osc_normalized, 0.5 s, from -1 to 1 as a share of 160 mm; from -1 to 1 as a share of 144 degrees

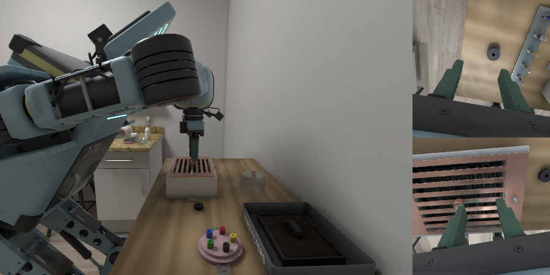R 434 -45 918, 0 0 -100, 14 -99 0, 43. L 436 285 902, 1 0 -100, -3 -100 0, 52. Base. Camera 424 -684 1093, 8 98 -18, 100 -8 2

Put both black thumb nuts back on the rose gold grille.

[0.064, -0.637, -0.047, 0.000, 0.002, 0.167, 0.13, 0.003, -0.036, -0.057, 0.000, 0.000, 0.123, 0.05, 0.000, 0.000, 0.000]
